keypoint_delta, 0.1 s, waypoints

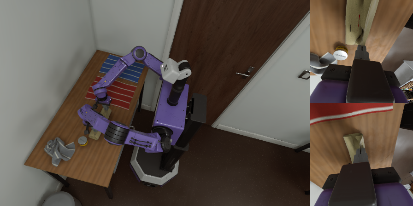R -192 1149 717, 13 99 -2, 97 -13 -21, 2. L -235 1148 543, 13 99 -3, 97 -14 -21, 2. Base. Camera 1365, 11 82 56, 99 -14 0

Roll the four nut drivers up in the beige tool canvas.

R457512510510500498518495496 L461512509511498497502500499 B500500500
